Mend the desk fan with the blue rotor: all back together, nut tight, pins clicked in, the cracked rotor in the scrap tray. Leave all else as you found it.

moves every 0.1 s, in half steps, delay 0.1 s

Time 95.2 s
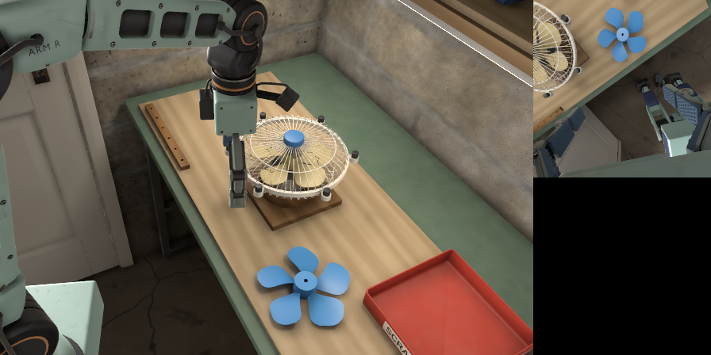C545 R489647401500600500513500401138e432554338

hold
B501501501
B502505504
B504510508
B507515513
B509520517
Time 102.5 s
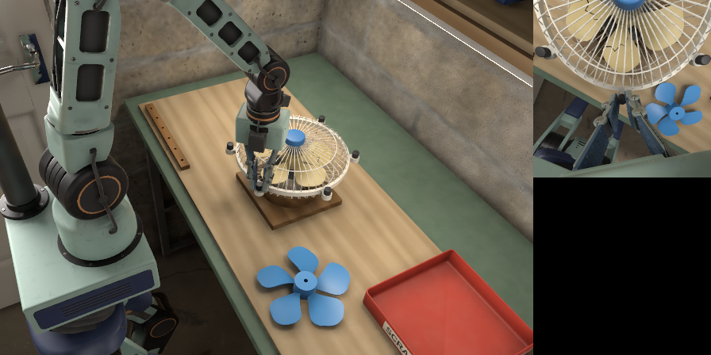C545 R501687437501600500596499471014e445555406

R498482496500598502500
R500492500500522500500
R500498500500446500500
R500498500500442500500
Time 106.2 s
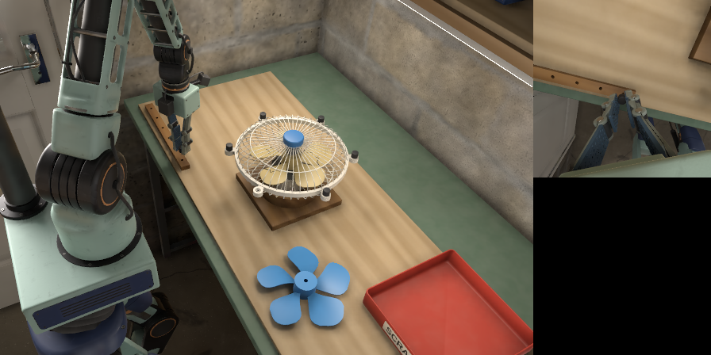C545 R451711492500600500585500447014e441568442

R498508494
R498508496
R500508498
R500510500
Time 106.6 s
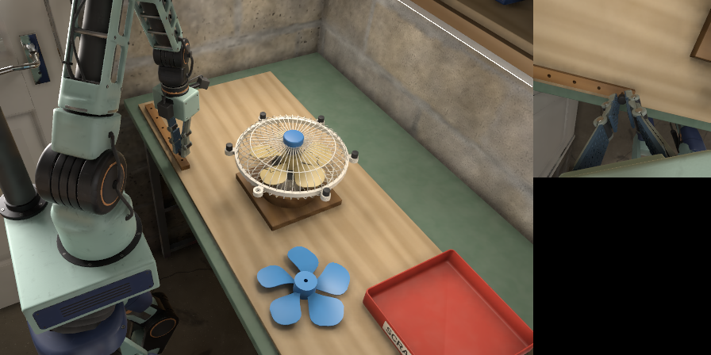C545 R450713491500600500585500447014e441569443

R500510500
R500510500
R500510500
R500510500
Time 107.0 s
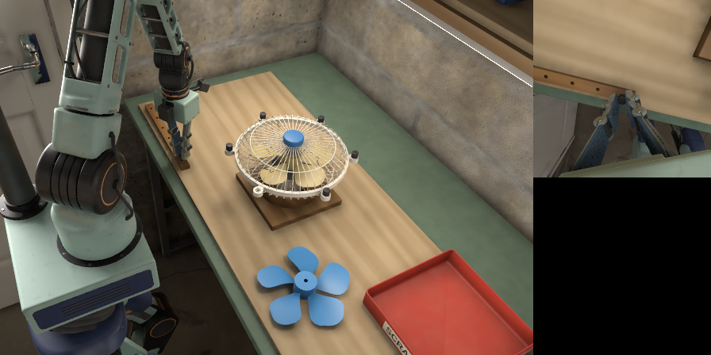C545 R450715491500600500585500447014e442570445

R500510500
R500510500
R500508500
R500508500
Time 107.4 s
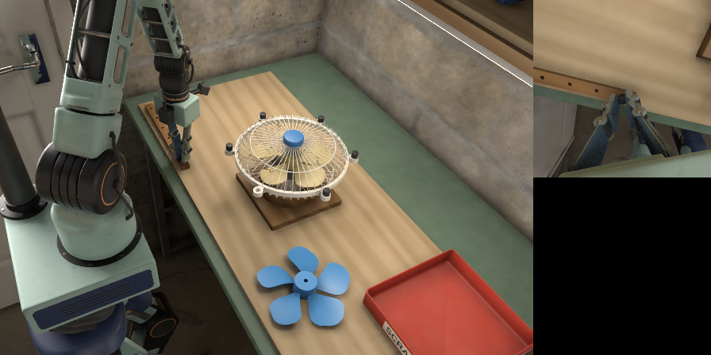C545 R450717491500600500585500447014e442571446

R500510500
R500508500
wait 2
R500504500
R500500500500500500515
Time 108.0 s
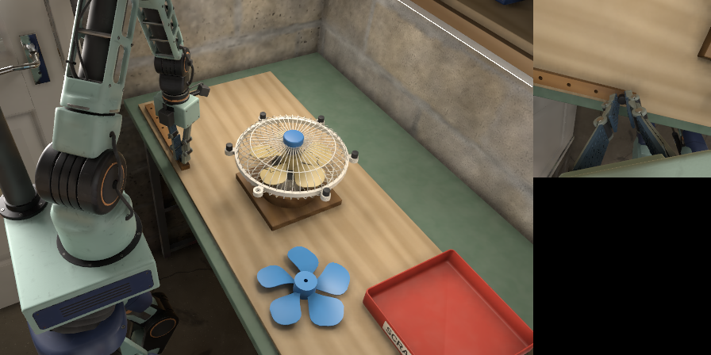C545 R450718491500600500585500447014e442572447

hold
hold
hold
R500496500
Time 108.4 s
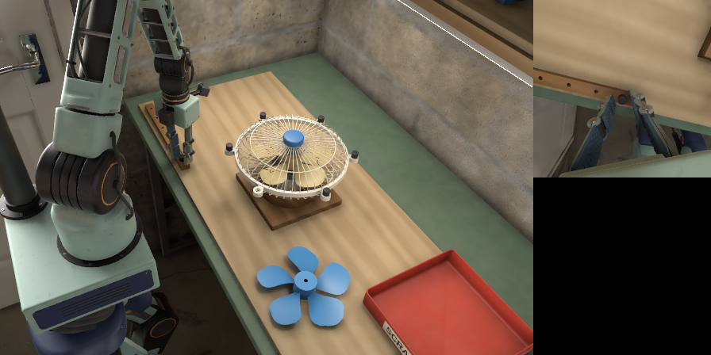C545 R450718491500600500585500447030e442572447

R500482500
R502462500
R506434500
R512412500
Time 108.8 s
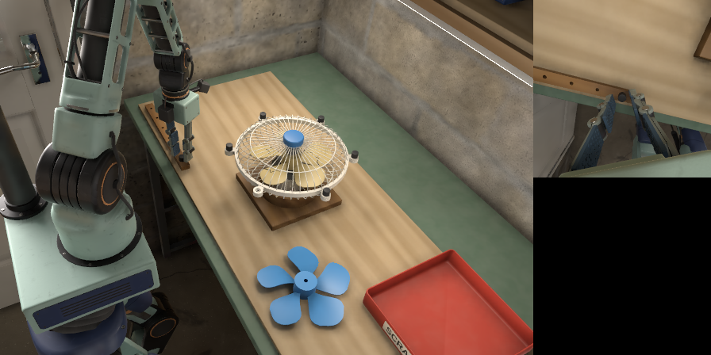C545 R451714491500600500585500447030e441570444

R524400504
R538402506
R556410507
R570420507
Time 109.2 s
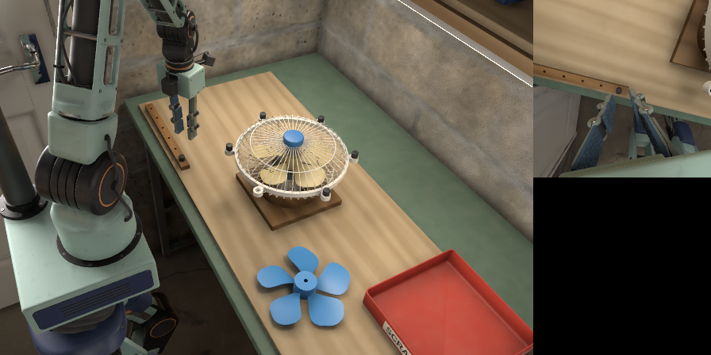C545 R456694491500600501585500447030e440561430

R582436509
R592450511
R602464513
R604476513
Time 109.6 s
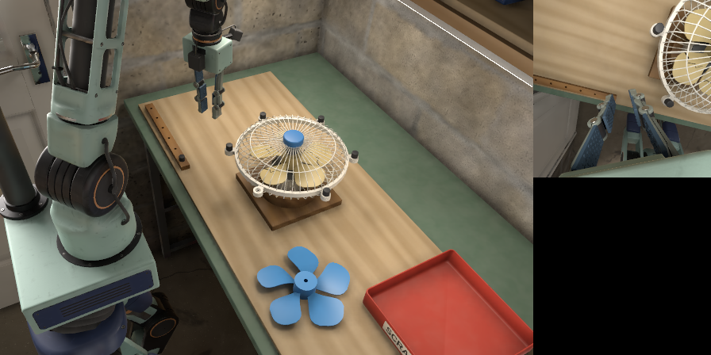C545 R473679493500600501585500447030e444560426

R606486513
R606494513
R608498513
R606500513
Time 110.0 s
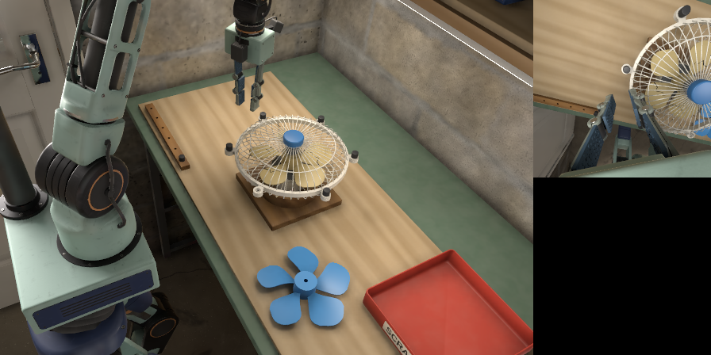C545 R496675495500600500585500447030e453564430

R606500513
R606502513
R606502513
R604502513
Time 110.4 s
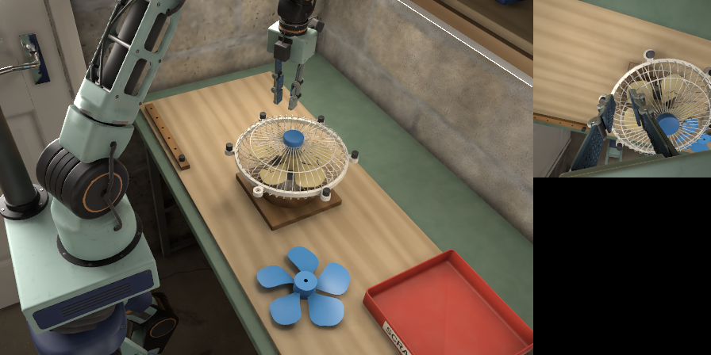C545 R519675498499600500585500447030e465573436

R590508511
R572516507
R540526506
R512530502
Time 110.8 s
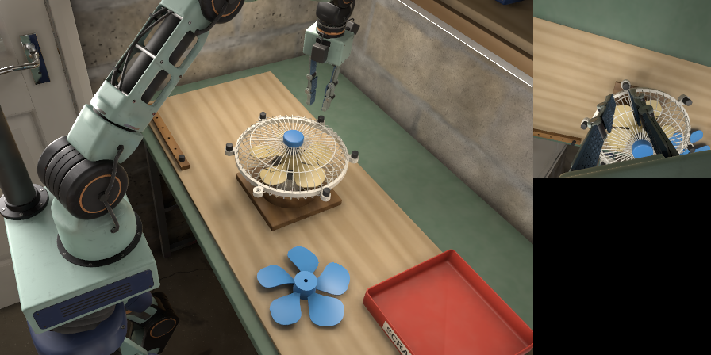C545 R538677499499600500585500447030e477584441

R500520502
hold
hold
R498500500
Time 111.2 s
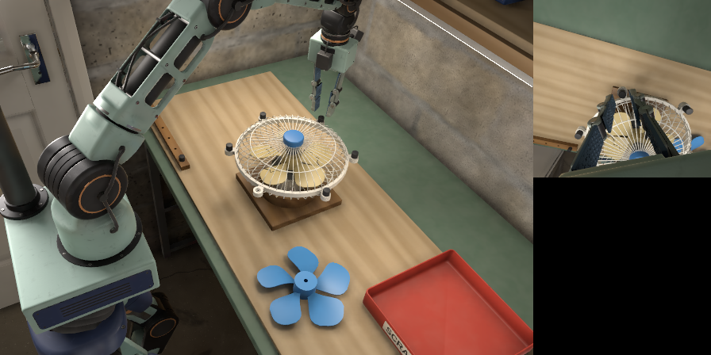C545 R540681500500600500585500447030e479586442

R498502500
R500514498
R500526498
R500532498
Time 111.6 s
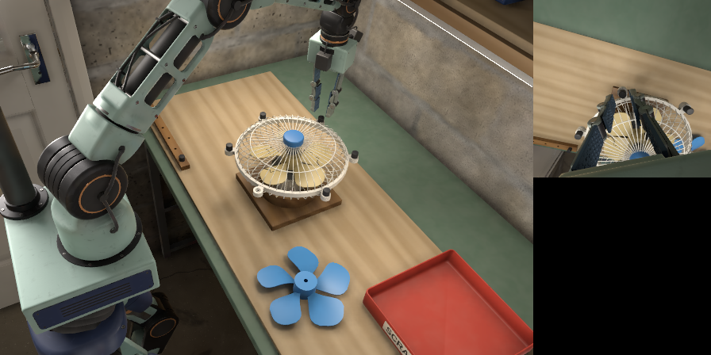C545 R540682500500600500585500447030e478586442

R500530500
R500518500
hold
R500500500
